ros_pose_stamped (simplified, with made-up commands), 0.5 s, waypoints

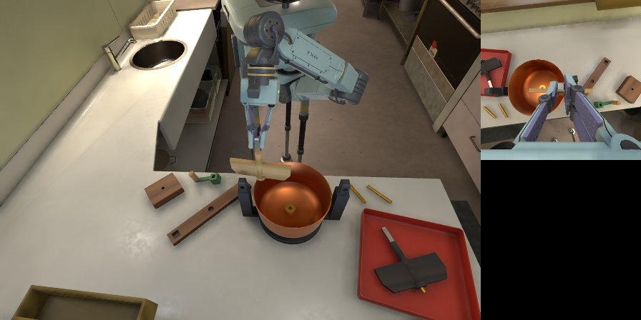R 687 -247 1217, 47 -23 -85, -44 -90 0, 12. Base. Camera 1110 -326 1672, -63 4 -77, 21 97 -12
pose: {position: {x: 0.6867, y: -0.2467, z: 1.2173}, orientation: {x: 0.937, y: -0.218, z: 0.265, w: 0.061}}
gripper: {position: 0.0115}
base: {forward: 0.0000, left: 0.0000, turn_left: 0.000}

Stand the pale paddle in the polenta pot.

pose: {position: {x: 0.7431, y: -0.1759, z: 1.2183}, orientation: {x: 0.950, y: -0.149, z: 0.270, w: 0.039}}
gripper: {position: 0.0000}
base: {forward: -0.0003, left: -0.0001, turn_left: 0.000}
